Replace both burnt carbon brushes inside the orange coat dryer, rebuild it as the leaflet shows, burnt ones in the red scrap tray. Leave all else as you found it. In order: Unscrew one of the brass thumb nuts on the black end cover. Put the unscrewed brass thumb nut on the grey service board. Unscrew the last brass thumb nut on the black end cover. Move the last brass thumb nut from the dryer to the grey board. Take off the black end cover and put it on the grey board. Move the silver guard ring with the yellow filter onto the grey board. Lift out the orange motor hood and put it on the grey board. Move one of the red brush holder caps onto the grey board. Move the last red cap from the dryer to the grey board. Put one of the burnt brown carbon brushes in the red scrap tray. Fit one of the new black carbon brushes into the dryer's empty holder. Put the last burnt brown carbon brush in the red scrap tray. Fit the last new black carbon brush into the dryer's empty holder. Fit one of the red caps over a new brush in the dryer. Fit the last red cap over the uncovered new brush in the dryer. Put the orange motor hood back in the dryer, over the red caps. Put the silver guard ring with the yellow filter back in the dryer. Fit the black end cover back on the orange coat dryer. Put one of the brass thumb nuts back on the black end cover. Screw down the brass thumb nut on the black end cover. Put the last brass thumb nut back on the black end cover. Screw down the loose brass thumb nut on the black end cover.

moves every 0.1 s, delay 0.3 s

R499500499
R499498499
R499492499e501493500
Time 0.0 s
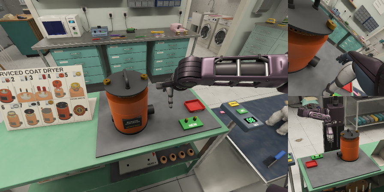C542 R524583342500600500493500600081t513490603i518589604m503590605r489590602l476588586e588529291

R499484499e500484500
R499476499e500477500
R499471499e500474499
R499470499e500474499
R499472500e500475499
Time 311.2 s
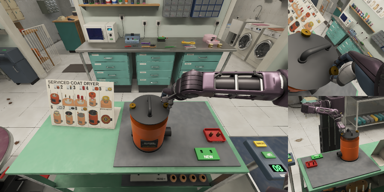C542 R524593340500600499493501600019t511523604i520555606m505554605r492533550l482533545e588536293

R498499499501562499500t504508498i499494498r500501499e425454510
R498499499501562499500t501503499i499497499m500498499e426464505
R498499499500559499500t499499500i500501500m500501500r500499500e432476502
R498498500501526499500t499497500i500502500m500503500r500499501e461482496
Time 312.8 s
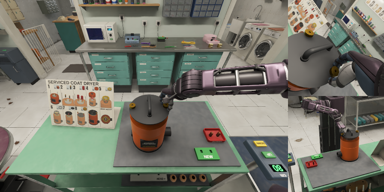C541 R524593340502600500444501583034t512516604i520562606m505563606r492534554l482533548e592531288

R500500501500452501500t500504501i500494500m500494500e501538511
R500500500499445501500t500504501
R498500499500441501500t500505500i500494500m500494500
R497500499500438500500t500506500i499498500
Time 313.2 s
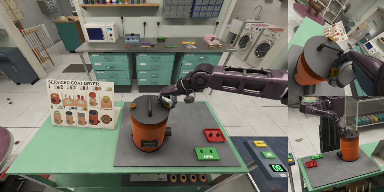C541 R524593340501600500409501542032t512516604i520560606m505561606r492534556l482533550e595542289

R498500498500450500500t501507498i499496499m500496498r500500499e471505525
R499499499500473501500t501516495i499493497m500494496r500500497l500500498
Rt501525491i499488496m500490495
Rt501526490m500490496
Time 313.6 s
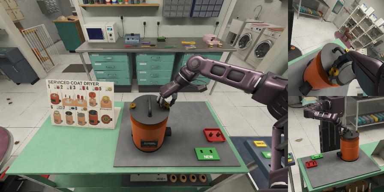C542 R524593340500600500406500467022t514521605i520556606m505555606r492534556l482533550e586548298

R498498499501500499500i498488496m500488496r500500498l501500498
R498498499501504499500t500525491i498488496r500500498
R498499499500523499500r500500498l501500498
R498499499500545499500r500500498l500500498e526490477
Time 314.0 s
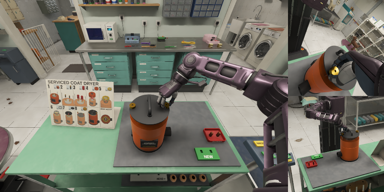C542 R524593340499600500408499460019t514523604i520554605m505555605r492534553l482533548e584548299

R499499499501557500500t500523492i498490497m499490496r500500498l500500498
R499499499501559500500t500518494i498492498m499492497r500500498l500500498
R499500500501556500500t501516495i498494498m499493497r500500498
R499500500500552500500t502514496l500501499
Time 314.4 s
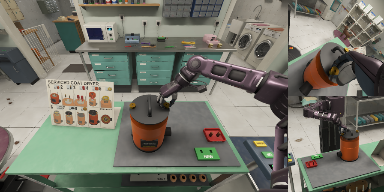C541 R524593340501600501402501518019t512523604i521554605m506555605r492534550l483533545e592545293

R499500499500551501500i499494498r499501499
R499499500500552501500t503517495i499492498m500491497
R499499500500554501500t504523491i498489496m500487495l500501499
R499499500501558500500t504524491i498488496r500501499
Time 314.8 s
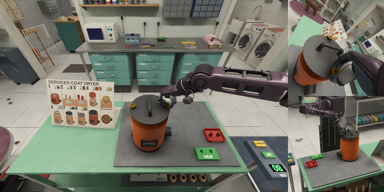C541 R524593340501600500430501572020t511523604i520554605m505556605r492534548l482534544e596539287

R498499499501560500500e461475525
R498499499500562499500t503524491r500501499e445456525
R499499499500562499500e432446520
R499499499500562499500e425448513
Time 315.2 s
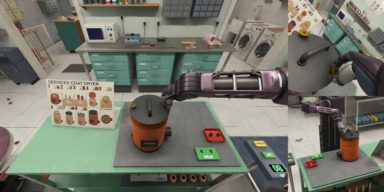C542 R524593340500600500509500600019t512524604i520554605m506556605r492535547l482535543e587533294

R500499498500563499500t503516495i498492498m499491497e421455506
R500499498500564499500t501505499i499498499m500497499e422466501
R500499498500553499500t500499500i500501500m500501500e441482501
R499499498500512500500t499497500i500503500m500504500
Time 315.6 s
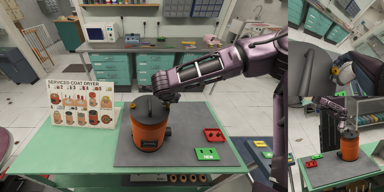C542 R524593340500600500572500569019t512523604i521554605m506556605r491536547l482535543e560514300

R500499498500469500500t499495500i500505500m500505500r500500501
R500499498500444500500t500493500i500507500m500506500l500498502
R500499498500438500500t501495500i500505500m500503500r500498505l500499504e559510490
R498500498499438500500t501498500r500499504l500499503e577531492
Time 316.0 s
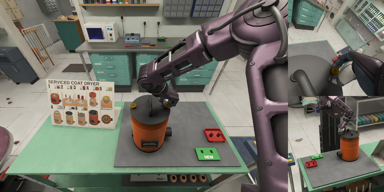C542 R525593340501600500587500550026t512520604i521558605m506560605r492536547l482535543e550508298

R498500499500438501500i499500500e585550489
R499499500500438501500r500500502l501499504e577558484
R500499500501440500500e563552479
R500499500501443500500r500500502
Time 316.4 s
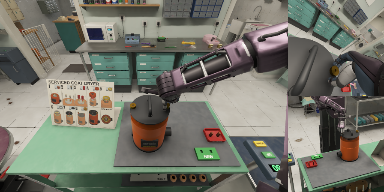C542 R524593339501600499512501599034t512516604i520563605m506563605r492534552l482533546e575517295

R500500500500447501500r500500502
R499499500500450501500
R499499501500453501500e511524498
R499499501501454501500t500504500i500496500m499495500r500500501e507535505
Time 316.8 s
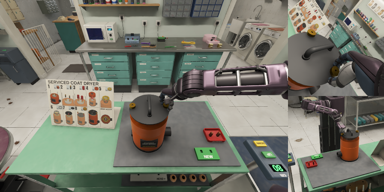C541 R524593339502600499447501585034t512516604i520562605m506563605r492534554l482532550e592531288

R500500501500450501500
R500500500500445501500t500504500i500496500m500495500
R498499500500441501500t500504500i500496500m500495500
R498499499500441501500i500496500
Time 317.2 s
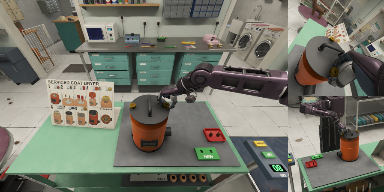C541 R524593340501600500407501536028t513519604i520559605m505559605r492534555l482532550e594542289

R498500499500475500500t500504500m500500499
R499500499500520499500t500506498i500497499m500497498
R500500498501550499500t500518495i499494498m500492497r500500498l500500498
R500499498501559500500t502525491i498489496m500489496
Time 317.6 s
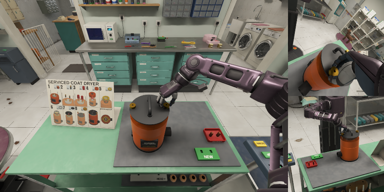C542 R524593340500600500404500472023t514520605i520556605m505556605r492534555l482532550e587548297

R499499498501556501500t504524491i498488496m500488495r500500498l501500498
R498499498501553501500i498487496m499487495r500500498l501500498
R498499498501551500500t506523492r500500498
R498499498500552500500r500500498l500500498e493481502
